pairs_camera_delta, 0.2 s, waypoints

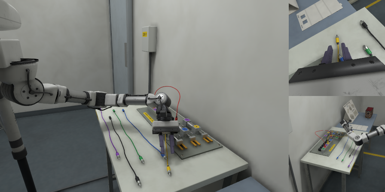R 94 224 659, 4 90 -43, -100 1 -8, 28. Base. Camera 1335, 1 -94 -33

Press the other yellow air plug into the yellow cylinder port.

position x=+1 y=+8 z=-5 rotation rx=+0.1 ry=+0.4 rz=+0.4 | base forward=+0 left=+0 turn_left=+0.0
